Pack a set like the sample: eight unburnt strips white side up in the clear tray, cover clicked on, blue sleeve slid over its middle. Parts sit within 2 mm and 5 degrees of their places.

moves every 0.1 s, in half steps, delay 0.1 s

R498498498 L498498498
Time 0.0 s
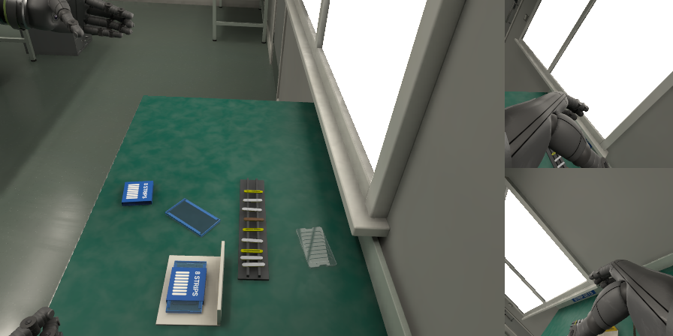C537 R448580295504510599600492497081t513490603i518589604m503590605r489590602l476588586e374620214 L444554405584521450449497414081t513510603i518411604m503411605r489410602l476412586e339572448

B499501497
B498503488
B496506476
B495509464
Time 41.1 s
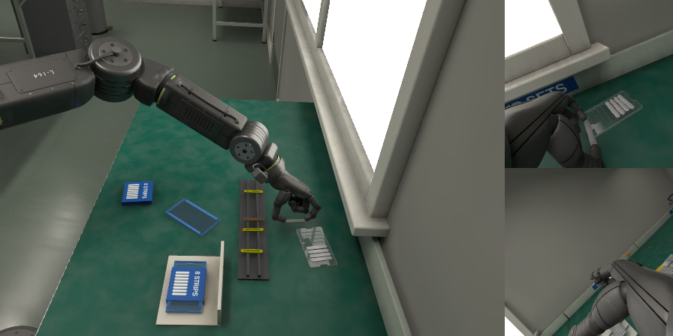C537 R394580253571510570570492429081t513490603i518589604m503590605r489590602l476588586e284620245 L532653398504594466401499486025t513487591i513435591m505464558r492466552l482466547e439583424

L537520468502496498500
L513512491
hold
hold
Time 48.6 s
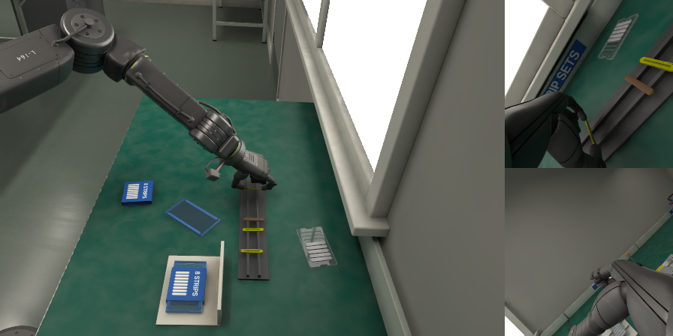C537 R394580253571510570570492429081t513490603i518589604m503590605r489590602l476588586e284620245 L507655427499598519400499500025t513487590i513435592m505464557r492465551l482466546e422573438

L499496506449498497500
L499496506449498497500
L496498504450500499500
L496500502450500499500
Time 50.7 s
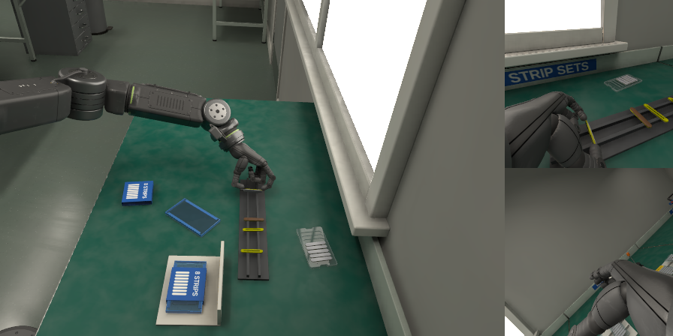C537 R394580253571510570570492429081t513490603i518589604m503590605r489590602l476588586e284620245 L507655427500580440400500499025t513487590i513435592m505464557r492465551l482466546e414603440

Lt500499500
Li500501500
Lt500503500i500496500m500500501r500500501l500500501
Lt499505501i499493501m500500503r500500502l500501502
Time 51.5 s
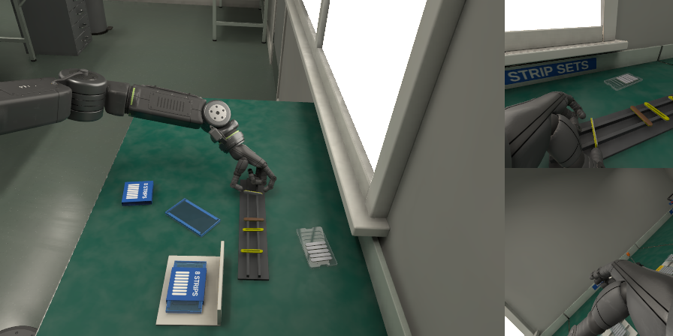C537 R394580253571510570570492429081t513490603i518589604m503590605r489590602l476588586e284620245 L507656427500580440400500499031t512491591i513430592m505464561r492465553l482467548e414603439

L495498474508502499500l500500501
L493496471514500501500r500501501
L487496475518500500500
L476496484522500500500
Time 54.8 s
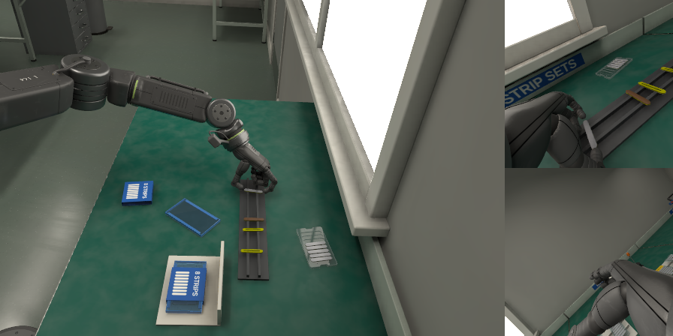C537 R394580253571510570570492429081t513490603i518589604m503590605r489590602l476588586e284620245 L508657428495594466401500516031t512490591i513431592m505463563r491466556l482467550e416596440

Li501505500
Lt501495500i501504500
Lt500498500i500502499m500500499r500500499
Lm500500497r500500498l500500498
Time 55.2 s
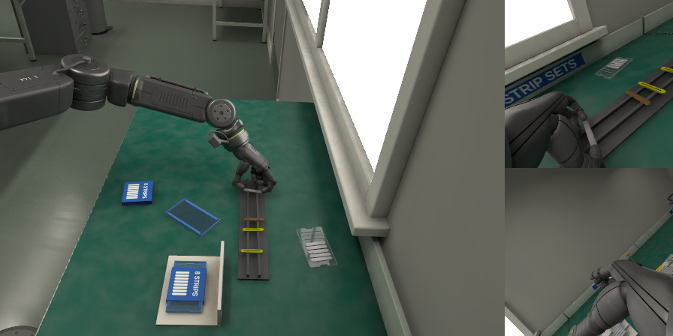C537 R394580253571510570570492429081t513490603i518589604m503590605r489590602l476588586e284620245 L508657428495594466401500516025t513487591i514435592m505463563r491466556l482467550e416596440

Lr500500497
L498492500t500497499i500503499m500500497l500500498
L502484496500498500500i500503500r500500498l500499498
L520472476500494500500
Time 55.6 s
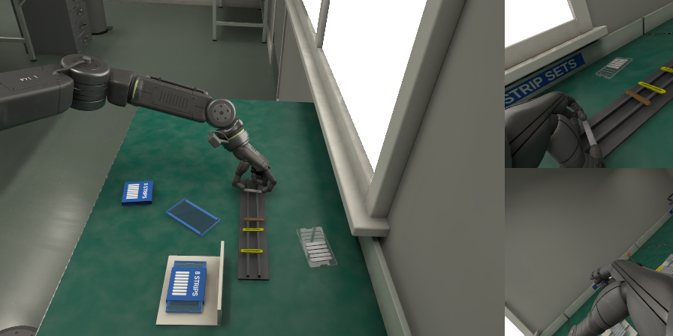C537 R394580253571510570570492429081t513490603i518589604m503590605r489590602l476588586e284620245 L508657428495594466401500516025t513487591i513435591m505463559r491466553l482467548e416596440

L541466451500486500500
L563470429500480500500
L576480416500478500500
L581492409500476498500t500498500m500500499r500499499
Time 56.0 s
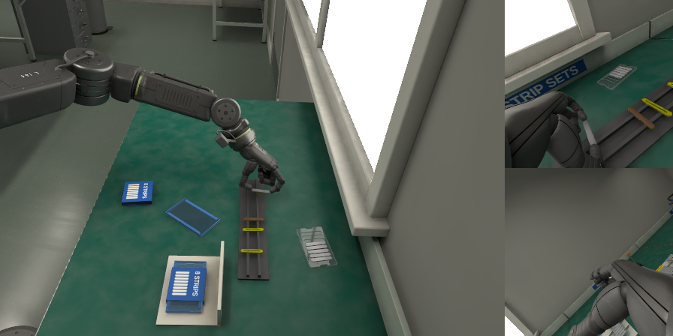C537 R394579253571510570570492429081t513490603i518589604m503590605r489590602l476588586e284620245 L513652421497594466400500509025t513486590i513434592m505463558r492466552l482466546e420592439

L581500407500476498500
L581504407500474498500
L579510409500474498500
L574520416502476500500
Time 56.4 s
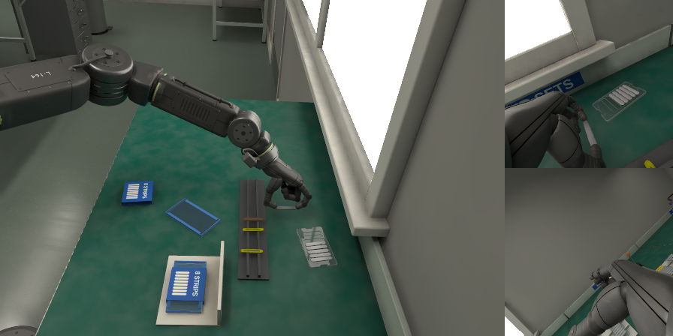C537 R394580253571510570570492429081t513490603i518589604m503590605r489590602l476588586e284620245 L527652406501594466400500496025t513487591i513435592m505463558r492465551l482466546e433587430

L564528425502480500500
L543526449502486498500
L524518475500492498500
hold
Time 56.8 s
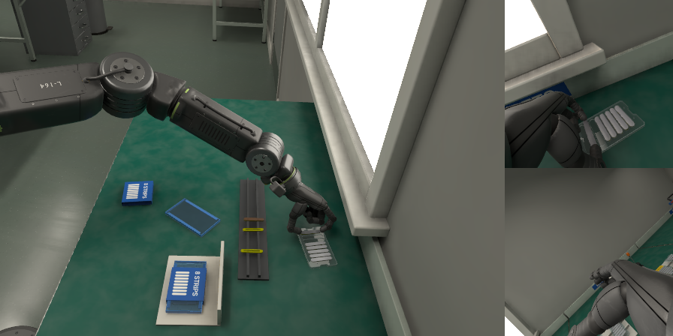C537 R394580252571510570570492429081t513490603i518589604m503590605r489590602l476588586e284620245 L539656393505594466401500484025t513487591i513435592m505463558r492465551l482466546e445586417

L500502500
hold
hold
hold
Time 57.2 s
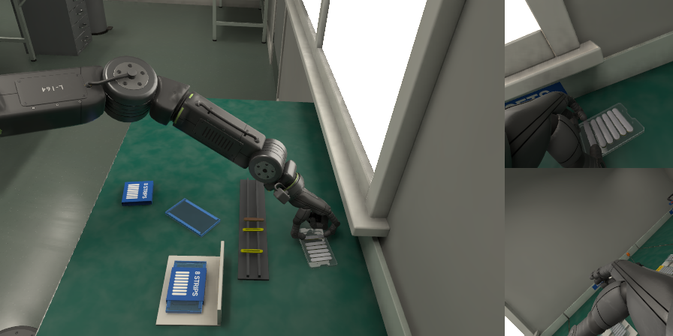C537 R394579253571510570570492429081t513490603i518589604m503590605r489590602l476588586e284620245 L540657392506594466402500482025t513487591i513435592m505463558r492465551l482466546e446587415

hold
L496498500
L496500500
L498504500
L498504500
hold
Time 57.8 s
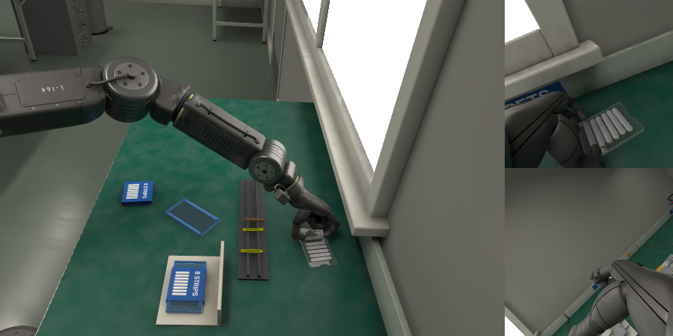C537 R394580253571510570570492429081t513490603i518589604m503590605r489590602l476588586e284620245 L540658392506594466402500482025t513487591i513435592m505463558r492465551l482466546e447587414

L496500500t499498499
Lt500499500i500501500
Lt500501500i500499500
Lt499502500i500498500
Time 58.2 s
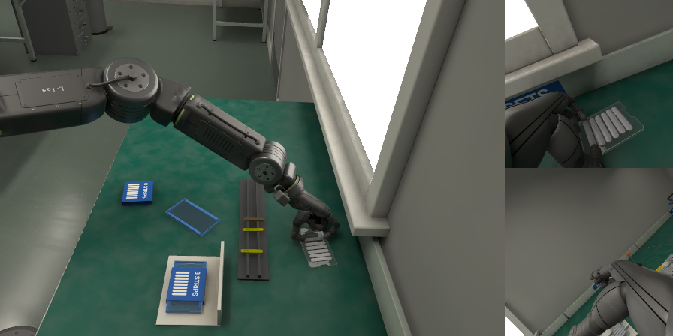C537 R394580253571510570570492429081t513490603i518589604m503590605r489590602l476588586e284620245 L540659392506594466402500482025t513487591i513435592m505463558r492465551l482466546e447587414

Lt500503500i500497500
Li500497499m500500502r500500502l500500501
Lm500500503r500501502
Lt500501500m500500504r500501503l500500501
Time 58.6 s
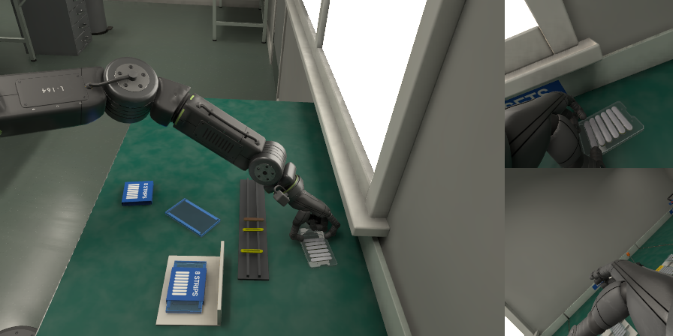C537 R394580253571510570570492429081t513490603i518589604m503590605r489590602l476588586e284620245 L540659392506594466402500482029t513490591i513432592m505463558r492465552l482466546e447587414

L498496500r500500502l500500501
L496488498r500500502l500500501
L486476501m500500501l500500501
L452468505500504500500l500500501
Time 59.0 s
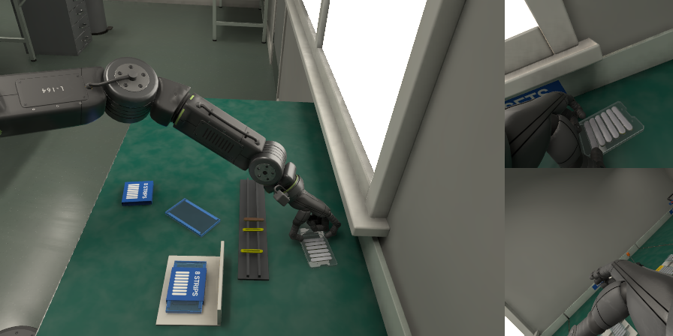C537 R394580253571510570570492429081t513490603i518589604m503590605r489590602l476588586e284620245 L540658392506594466402500482031t513490591i513431591m505464562r492466555l482466548e447587414

L417462511500508500500
L385466514500512500500
L371474516500514498500l501501501
L367490516500516500500e404480581
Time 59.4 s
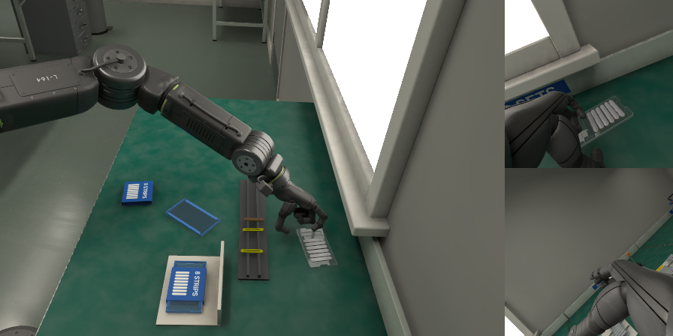C537 R394580253571510570570492429081t513490603i518589604m503590605r489590602l476588586e284620245 L530653394505594467401500485031t513490591i513431591m505464562r492466555l481466549e437584426

L377504513500516500500e410488566
L410512507e440494541
L448514503
L478510500
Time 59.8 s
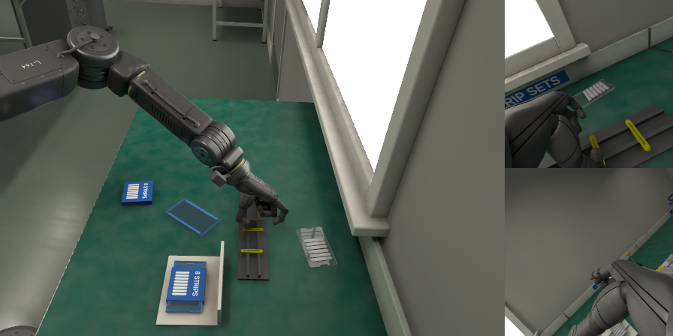C537 R394579253571510570570492429081t513490603i518589604m503590605r489590602l476588586e284620245 L510653396503594467400501493031t513490591i513431591m505464562r492466555l482467550e423582438

hold
hold
hold
hold
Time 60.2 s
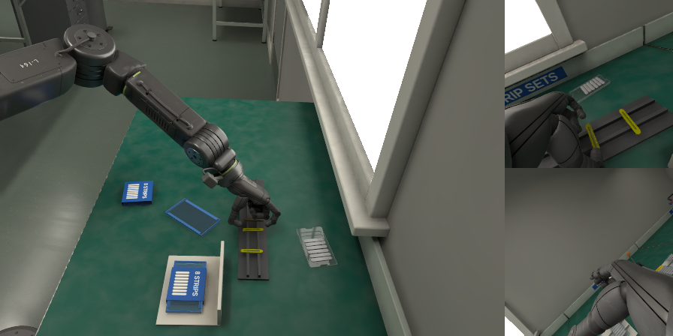C537 R394580253571510570570492429081t513490603i518589604m503590605r489590602l476588586e284620245 L508654396502594467400501494031t513490591i513431591m505464562r492466555l482467550e422581438

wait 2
L498504500498500500500
L498510500
L498512500
L498512500
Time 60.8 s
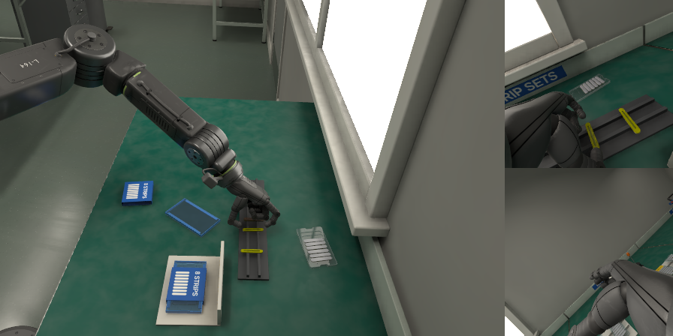C537 R394580253571510570570492429081t513490603i518589604m503590605r489590602l476588586e284620245 L507655396502594466400500494031t513490591i513431591m505464562r492466555l482467550e422582438

hold
hold
hold
hold
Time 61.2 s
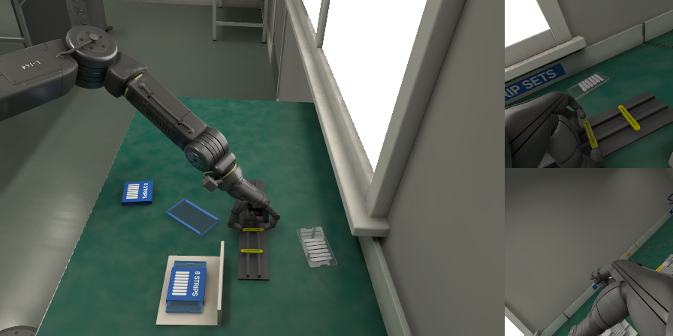C537 R394580253571510570570492429081t513490603i518589604m503590605r489590602l476588586e284620245 L508657396502594466400500494031t513490591i513431591m505464562r492466555l482467550e422582438

Lt500495500i500505501
hold
Li501505500
Lt500499499i500501499
Lt500498499i500502499m500500498r500500499l500500499
Lm500500497r500500498l500500498
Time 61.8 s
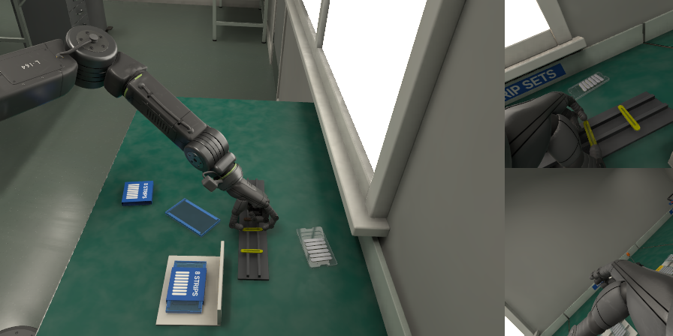C537 R394580253571510570570492429081t513490603i518589604m503590605r489590602l476588586e284620245 L507657396502594466400500494025t513487591i513435591m505464562r492466555l482467550e422582438

L498496500i500503500r500500497
L498488500m500500498l500500498
L498480516m500500498r500499498l500499498
L497474547500502500500
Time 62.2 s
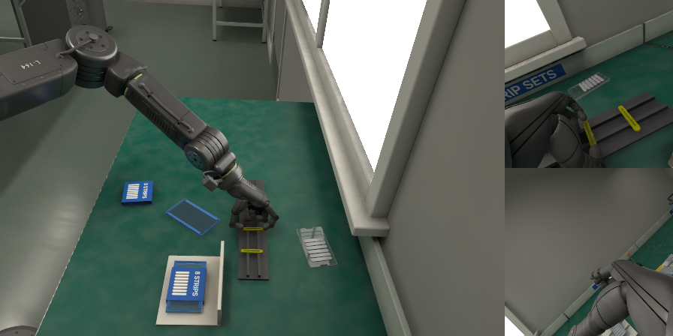C537 R394580253571510570570492429081t513490603i518589604m503590605r489590602l476588586e284620245 L508656396502594466400500494025t513487590i513435592m505463559r492466552l482467547e422582438

L496474581500504500500e466508520
L499480605500506500500e456530523
L498492611500508500500
L497506605500508500500
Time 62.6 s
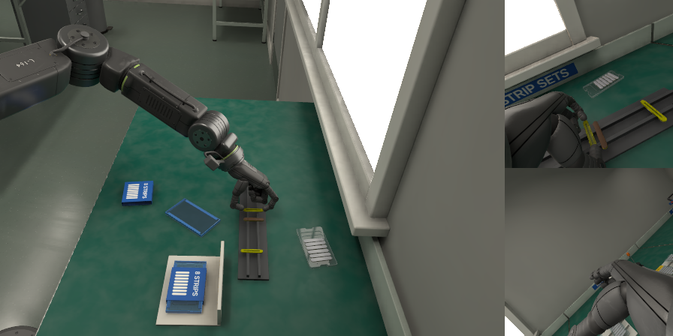C537 R394580253571510570570492429081t513490603i518589604m503590605r489590602l476588586e284620245 L508653409501594466400500496025t513487590i513435592m505464558r492465552l482466546e418582441

L496512581
L497514547
L498510520
hold
